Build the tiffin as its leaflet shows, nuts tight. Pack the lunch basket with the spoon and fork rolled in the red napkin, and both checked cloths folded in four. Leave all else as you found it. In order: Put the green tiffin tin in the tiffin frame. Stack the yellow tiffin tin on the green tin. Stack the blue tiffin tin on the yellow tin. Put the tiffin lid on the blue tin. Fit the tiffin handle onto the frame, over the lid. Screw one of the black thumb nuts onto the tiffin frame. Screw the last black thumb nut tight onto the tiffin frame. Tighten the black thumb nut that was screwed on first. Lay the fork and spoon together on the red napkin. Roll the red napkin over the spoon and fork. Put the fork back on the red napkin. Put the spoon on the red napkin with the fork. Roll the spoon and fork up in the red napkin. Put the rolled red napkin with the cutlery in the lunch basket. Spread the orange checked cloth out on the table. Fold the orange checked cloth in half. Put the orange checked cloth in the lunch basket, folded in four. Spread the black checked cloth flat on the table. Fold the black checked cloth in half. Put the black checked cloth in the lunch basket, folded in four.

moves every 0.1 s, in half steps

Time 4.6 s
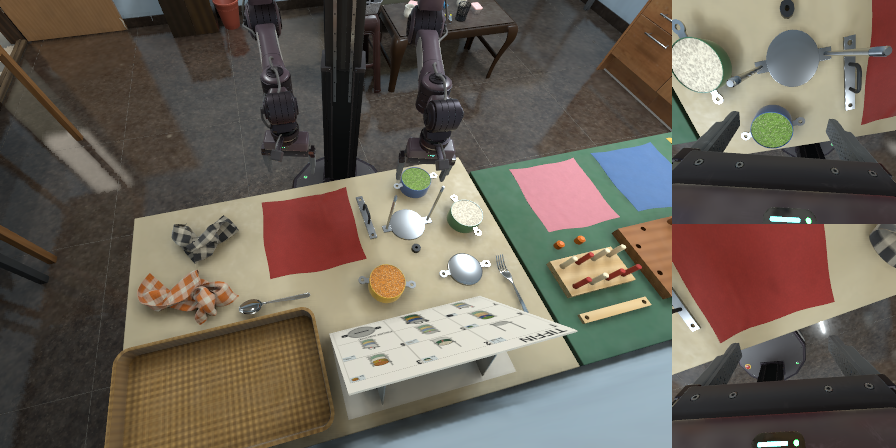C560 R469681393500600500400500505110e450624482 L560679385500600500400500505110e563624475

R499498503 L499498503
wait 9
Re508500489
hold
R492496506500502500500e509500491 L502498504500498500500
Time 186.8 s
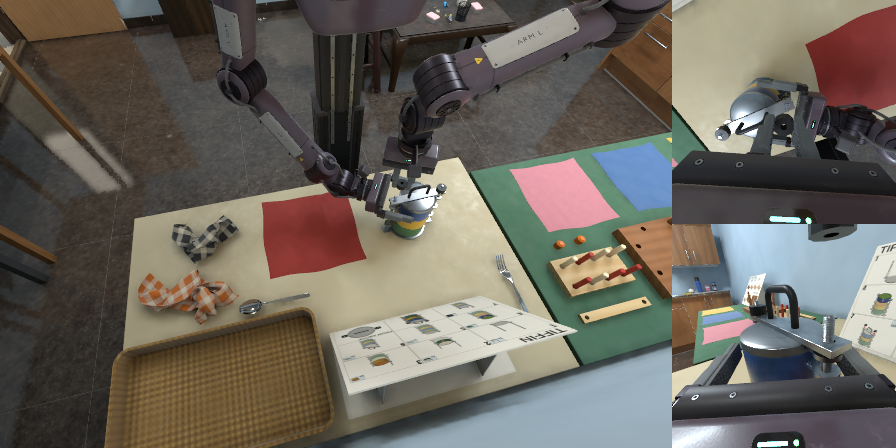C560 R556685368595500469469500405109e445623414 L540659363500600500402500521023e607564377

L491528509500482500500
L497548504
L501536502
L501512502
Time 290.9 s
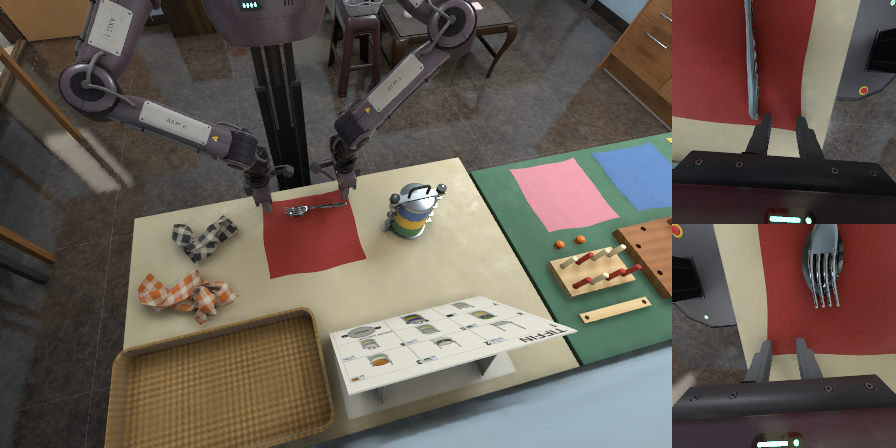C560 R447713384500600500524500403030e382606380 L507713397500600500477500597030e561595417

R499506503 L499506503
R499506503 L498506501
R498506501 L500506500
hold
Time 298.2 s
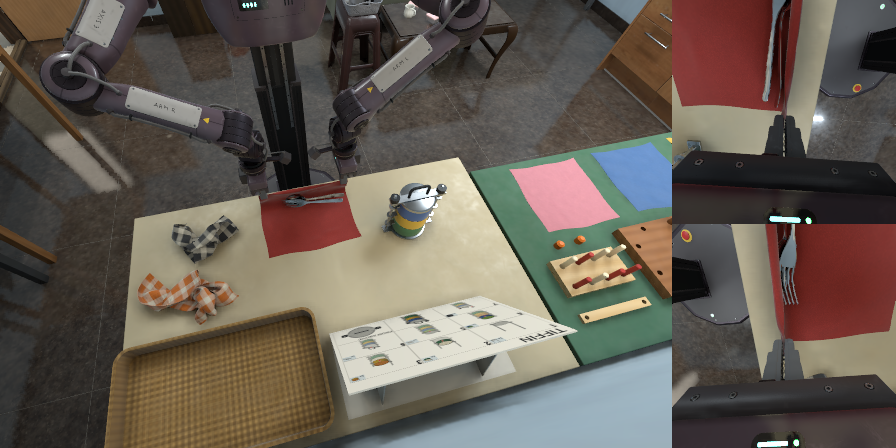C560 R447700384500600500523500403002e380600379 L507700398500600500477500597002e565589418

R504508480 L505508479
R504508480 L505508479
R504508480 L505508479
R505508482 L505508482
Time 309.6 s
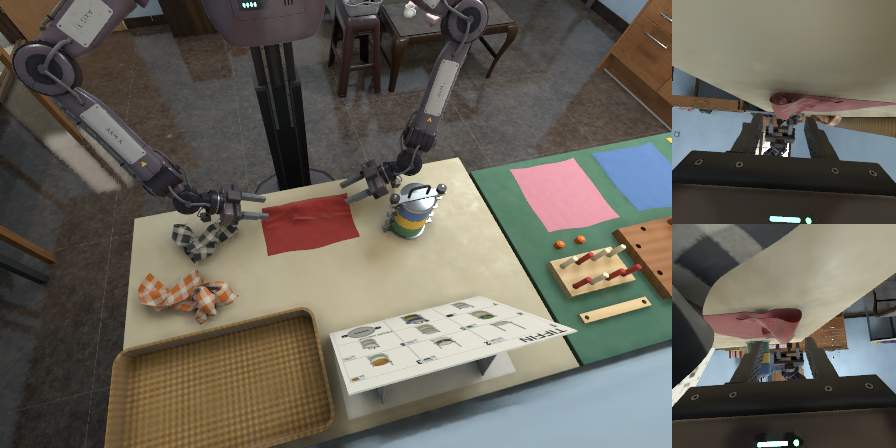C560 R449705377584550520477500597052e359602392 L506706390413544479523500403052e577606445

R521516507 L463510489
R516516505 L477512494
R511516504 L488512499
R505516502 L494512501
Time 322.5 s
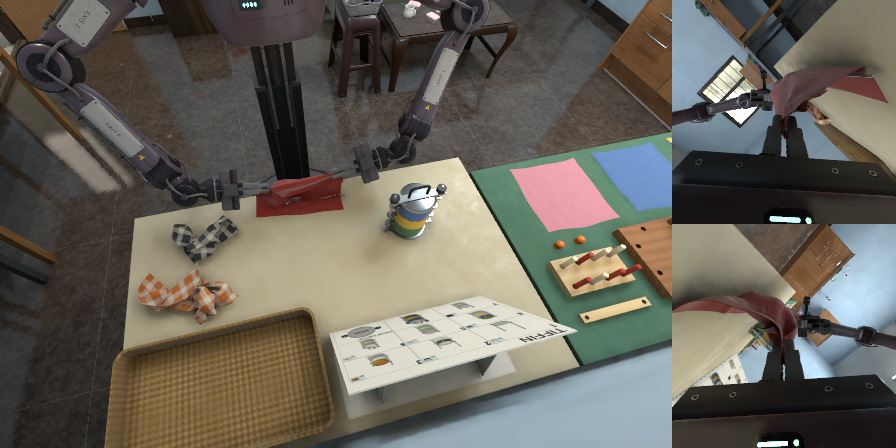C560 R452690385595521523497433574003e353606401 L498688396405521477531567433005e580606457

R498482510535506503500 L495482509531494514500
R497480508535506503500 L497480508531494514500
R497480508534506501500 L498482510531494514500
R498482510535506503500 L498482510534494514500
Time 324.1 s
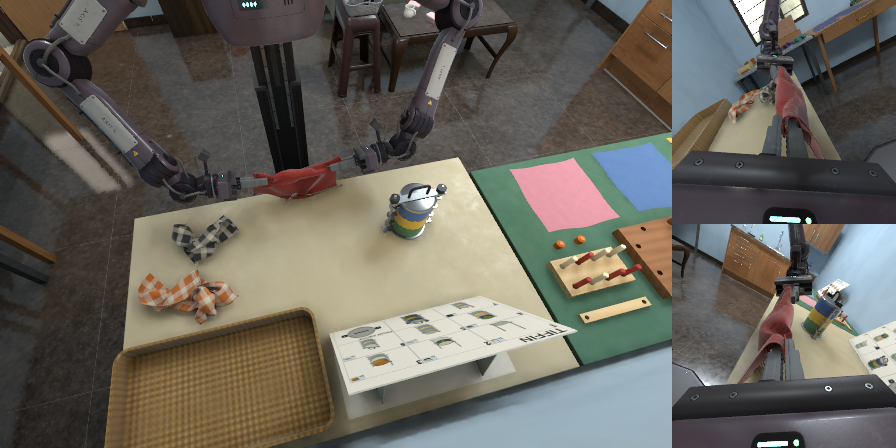C560 R452685387596516523528452417002e349611410 L497683398404516477487548587005e579610466

R498500501571512516500 L501498502571488516500
R498498501569512517500 L499498503571488516500
R499498503569510517500 L499498503569488517500
R498498501565510515500 L501498502563490516500
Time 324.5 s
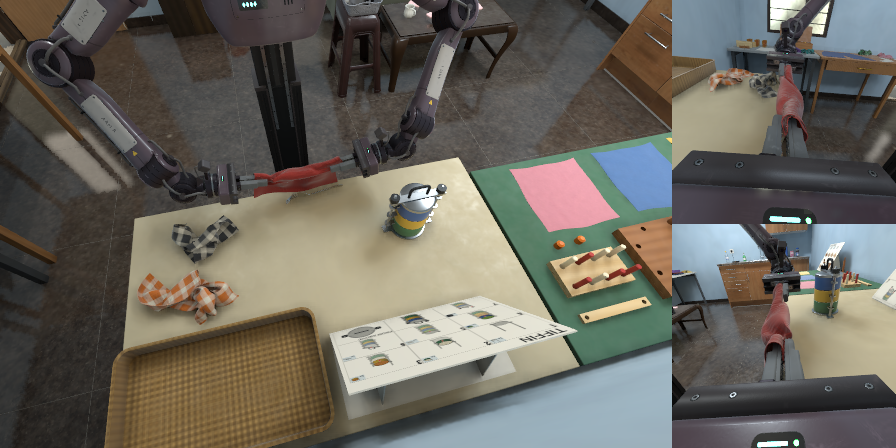C560 R452685387596516523523505403002e349612412 L497683398404516477476494597005e578612468

R499500503540506509500 L501500502538494510500
L501500502513498503500
L501498502
R498498501
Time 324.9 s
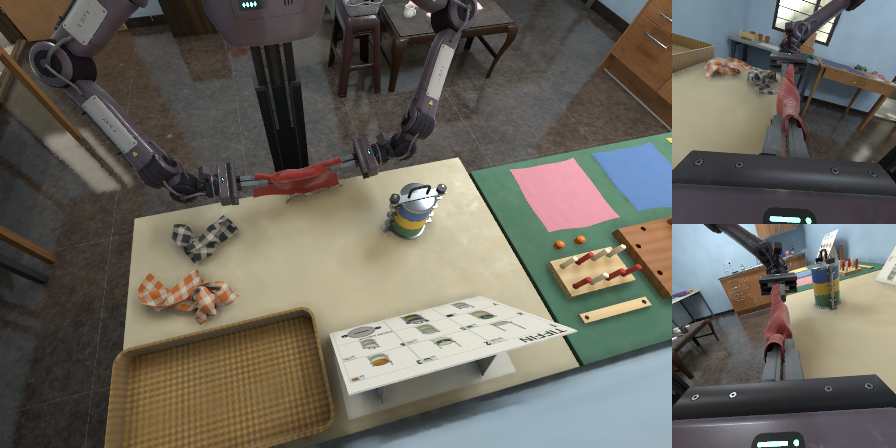C560 R452685387596516523521517404002e349613413 L497683398404516477475483595005e578613468

hold
hold
hold
hold
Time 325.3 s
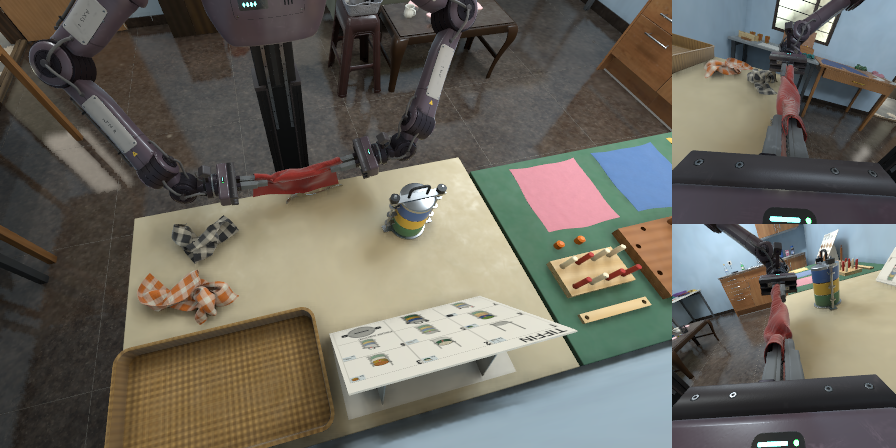C560 R452685387596516523521517404002e349613413 L497683398404516477475483595005e578613468

hold
hold
hold
R496500500479498497500 L497500499479504495500
R493500499458494492500 L495500498456506488500
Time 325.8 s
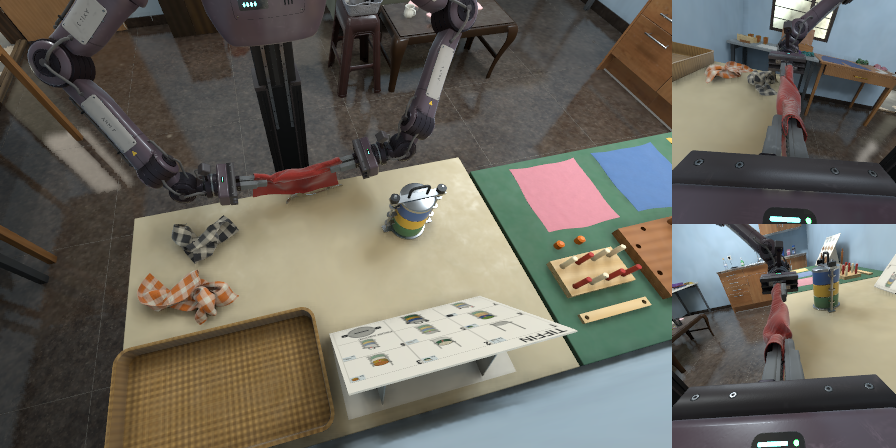C560 R451685387596517523522505403002e349612413 L496684398404516477476495597005e578613468

R492500497450492489500 L492500497448508485500
R492500497448490490500 L493502499450508485500
R492500497448490490500 L494502496451510486500
R492500497448492490500 L494502496451510486500
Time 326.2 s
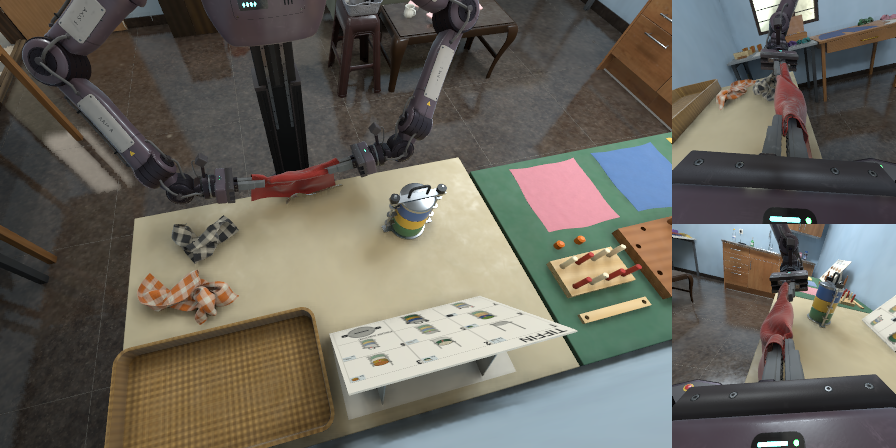C560 R450685386596518523528466410002e348610411 L495684397404518477485534593005e578612466

R492500497449492492500 L493502499451510486500
R492498497449490492500 L493500499451510486500
R492500497451490491500 L494500496451508486500
R494500496450490489500 L495502498451510486500
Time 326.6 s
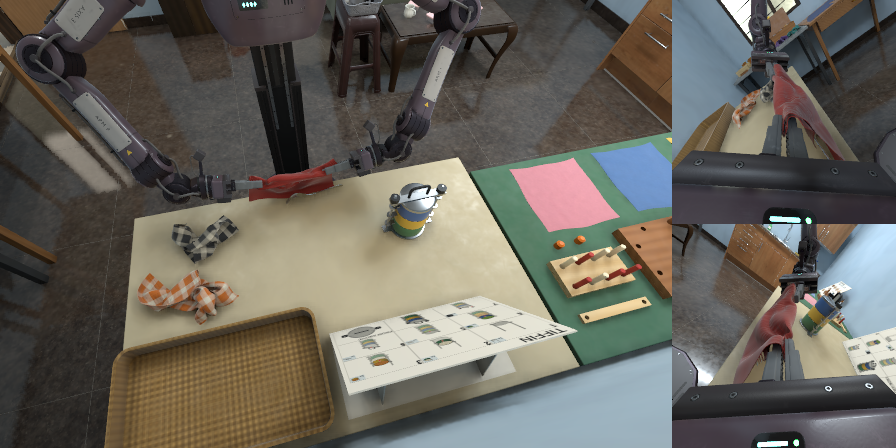C560 R448685385595520523530433432002e348608410 L493685396405520477496567574005e578611464

R492500497448488490500 L493502499450510485500
R492500497449488492500 L494502496450510485500
R494504496449490492500 L494504496450512485500e502492481
R496506496449490492500 L495506494452512484500
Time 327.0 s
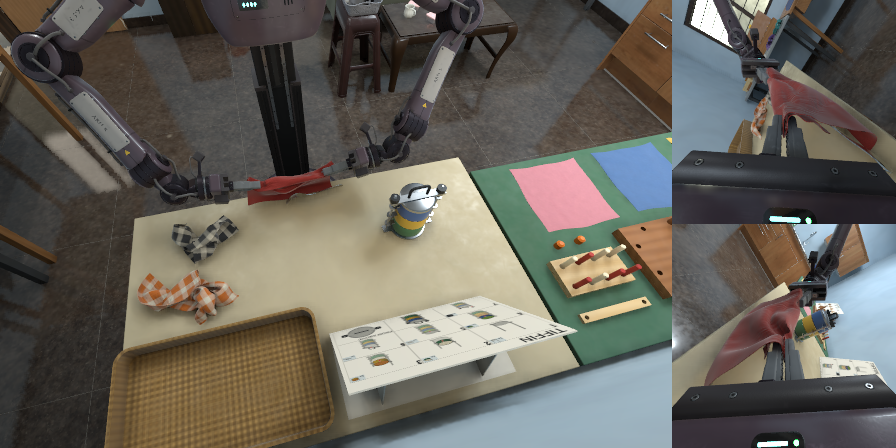C560 R447686384595522523529410467002e348606408 L492686395405523478511590543005e579610461

R496508496450488493500 L495508494452512484500
R495508494448486494500e506488481 L495508494452512484500
R496508496448486494500 L494508496454512483500
R495508494450486493500 L496508496452514484500
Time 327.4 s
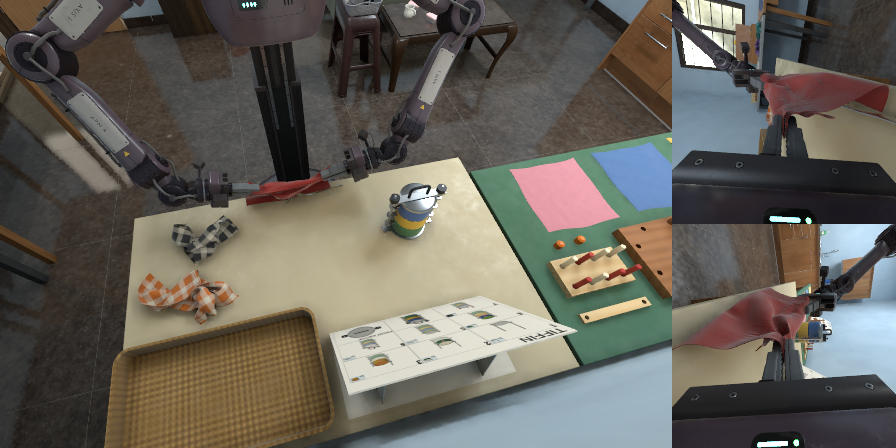C560 R446688382594527523526404507002e348604405 L491688393406527478526596506005e579609458

R496508496450486493500 L495510494452514484500
R497508495448486494500 L495510494453514481500
R497508495451486495500 L495508494453516481500
R495508494451484495500 L495508494452516484500
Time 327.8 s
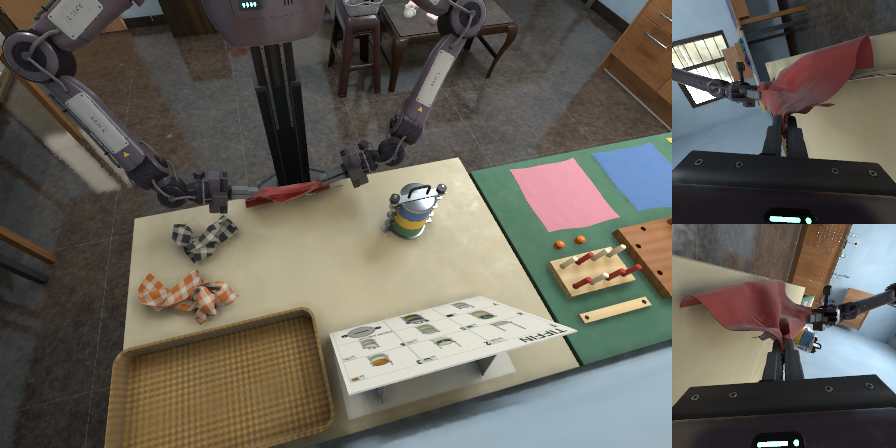C560 R445690380592531522519413545002e349603403 L489690391408531478537587468005e578608454

R495508494450482493500 L495508494452516484500
R496508493450482493500 L496510496454518483500
R500514491447482497500 L497512490454520478500
R501518488446480500500 L498518487453520476500
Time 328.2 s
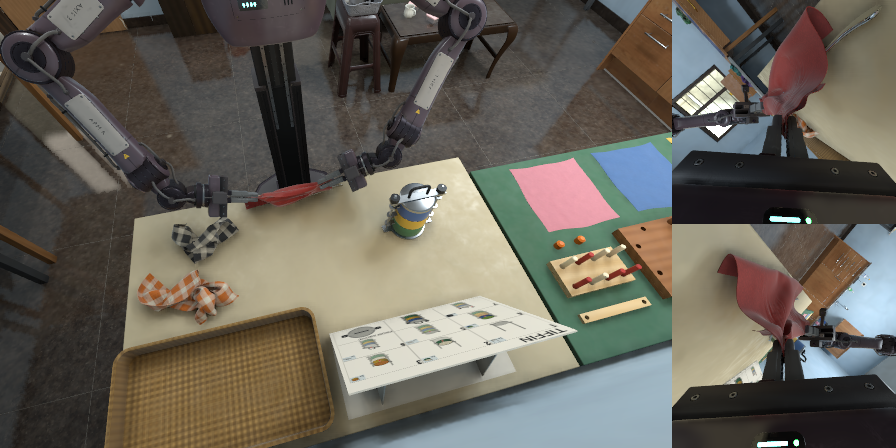C560 R444693378590537521507437577002e350601400 L489693389410537478542563434005e578607450

R502518486447478502500 L499518485453522476500
R504518485447476502500 L501518484452524475500
R504518485447476502500 L501518484454524474500
R502518486447474502500 L499518485456524475500
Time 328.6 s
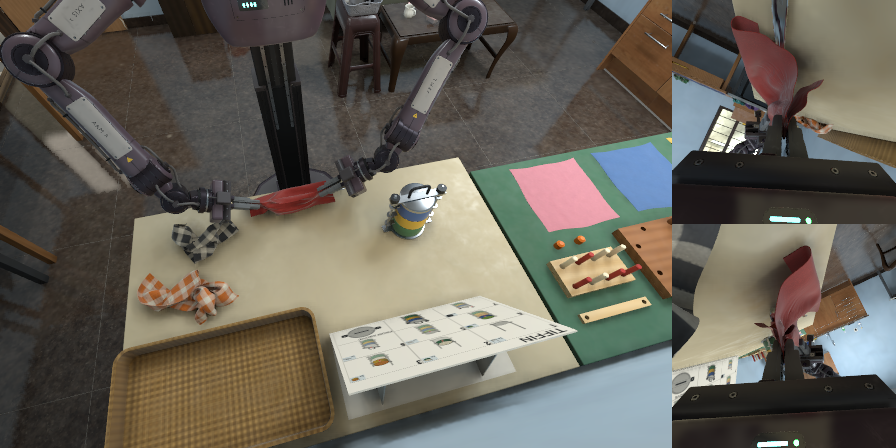C560 R445698374586547521492473596002e353600396 L488698385414547479536527411005e576606444

R502518486448472503500 L502518486456526475500
R504518485453474505500 L502520486461528475500e487486460
R506522486473482518500 L504522485483518470495
R509524487493494535500 L503524483507506465500
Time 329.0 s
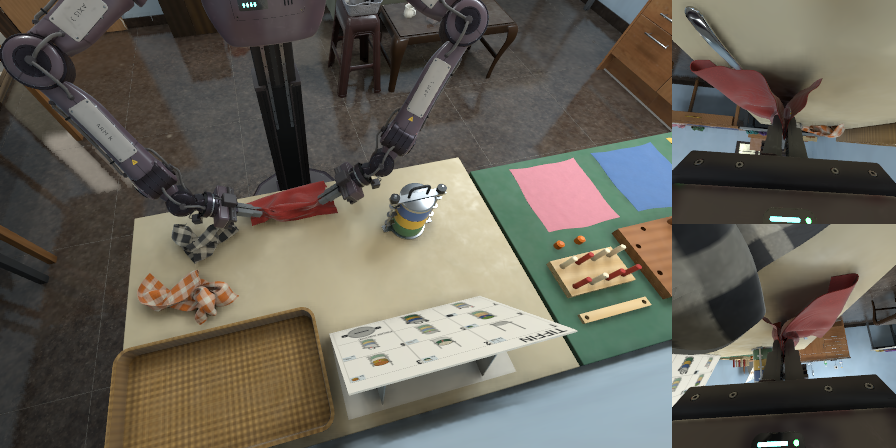C560 R446703371577560520477497597002e357598391 L489703381423561483524502403004e574603437

R509524487499498543500 L504524485520502463500
R507522488503498543500e549482456 L507522488523502464500
R508516489509496540500 L509518491526504467500
R508512494514496538500 L509512496530504474500
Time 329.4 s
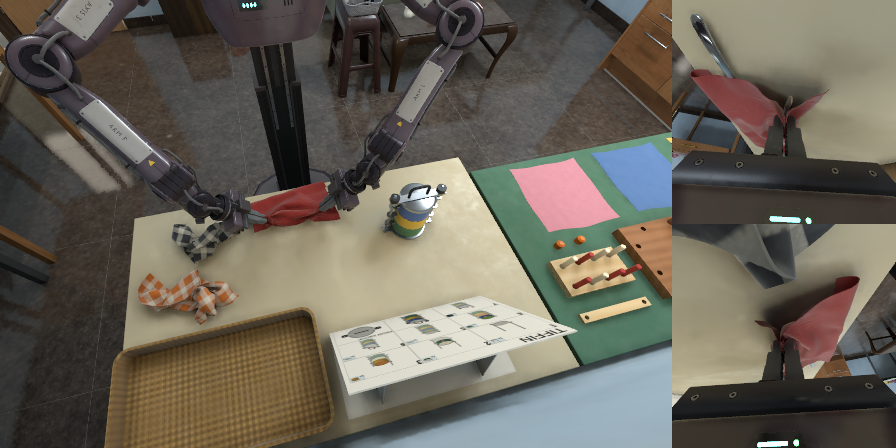C560 R448707368554580525477485596002e367594383 L490707378440580498523514404003e567599425

R508510498518494536500 L508508498531506476500
R506508499517492534500 L508508498532508475500
R506506499517492534500 L508506498533508477500
R504506500516492532500 L509506500530508479500
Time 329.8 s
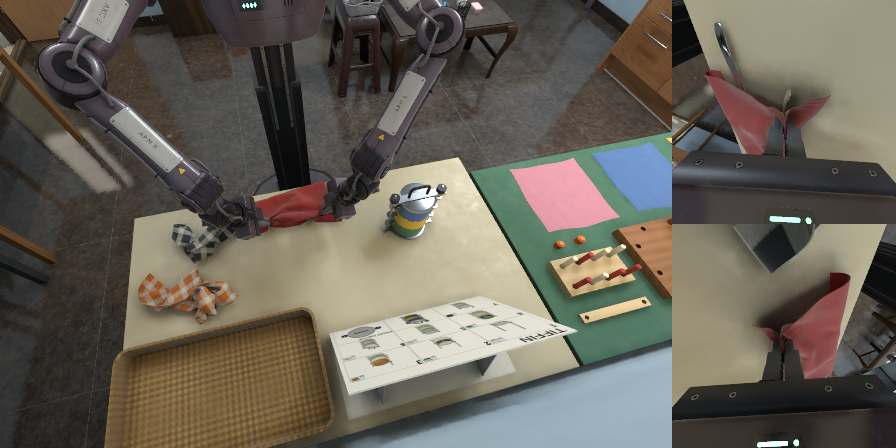C560 R449709367531587539478467592002e384594375 L492709377455587521522534409002e555597412

R503502501511494522500 L507502501518506487500
hold
L500498504499500498500
hold
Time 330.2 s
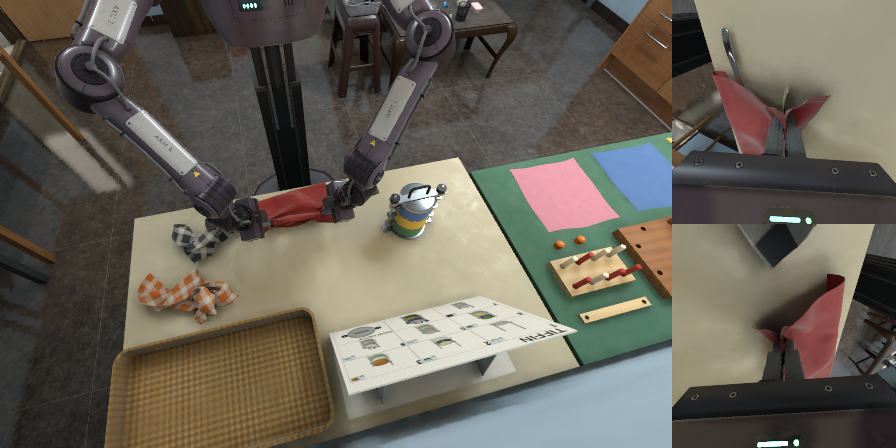C560 R450710367524587542479462590002e391594373 L493710377459587526522537410002e549596409

hold
hold
hold
hold
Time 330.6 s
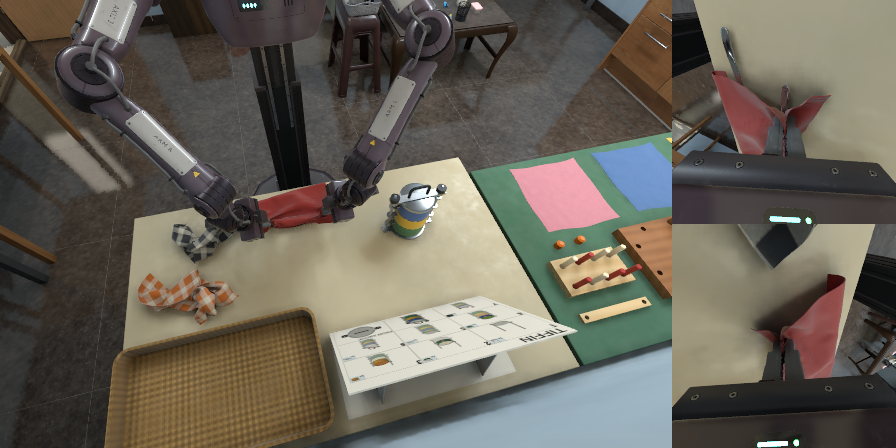C560 R450710367525587542479462590002e391594373 L493710377459587526522537410002e549596409

hold
hold
hold
R502492499494500496500 L502492499493500499500
R501486497487500495500 L503486496486500498500
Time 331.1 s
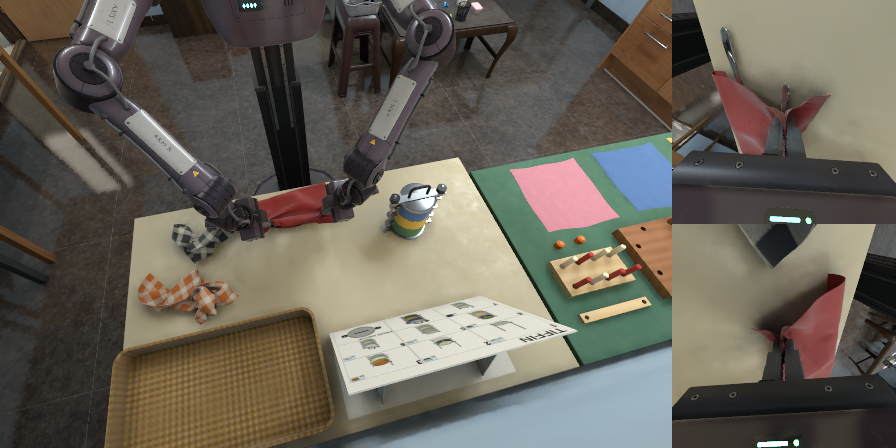C560 R450709366526588540478464591002e390593373 L493709377459588524522535409002e550596409

R501482497485500496500 L501482497485500496500
R501480497485500496500 L501480497485500496500
R502480495485500496500 L503482496485500496500
R500482496485500496500 L503484496485500496500
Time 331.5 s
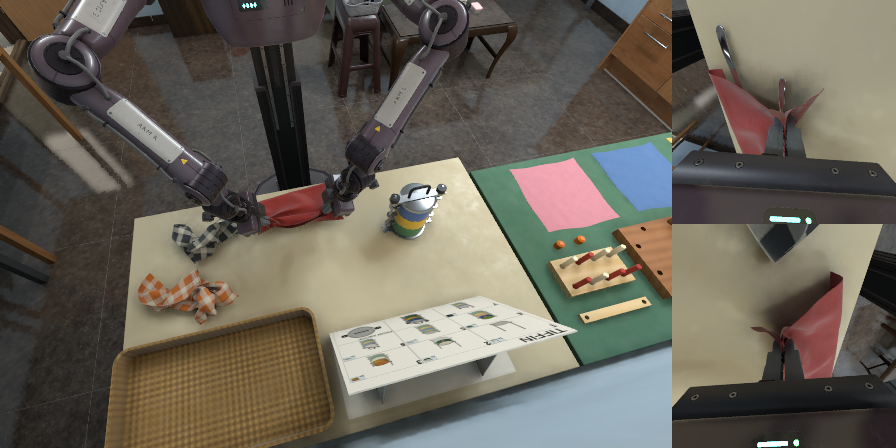C560 R450705365528591530478476594002e383589374 L493705375462591514523524406002e556592412

R502482495485500496500 L500482496485500496500
R503484496485500496500 L503482496485500496500
R500490500 L502488499
hold
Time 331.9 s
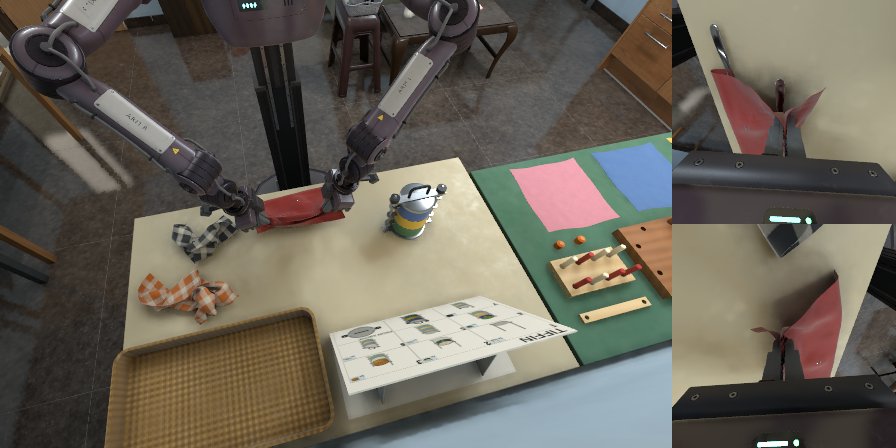C560 R450702364530593521477486596002e379587375 L493702374464593505523514404002e559590414

R500498500
hold
L499500503
hold
